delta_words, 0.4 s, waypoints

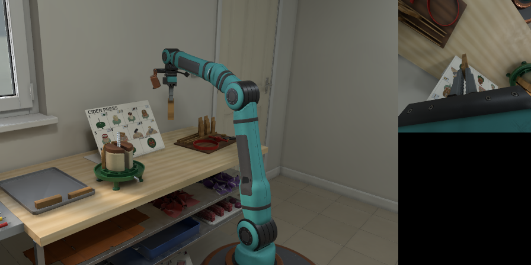R -140 360 1879, 0 100 0, 20 -1 -98, 6. Base. Camera 671, 1 28 96, 100 -4 0

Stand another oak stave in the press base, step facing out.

R left 68 up 33 near 137 cw 22 open 1 B500500500
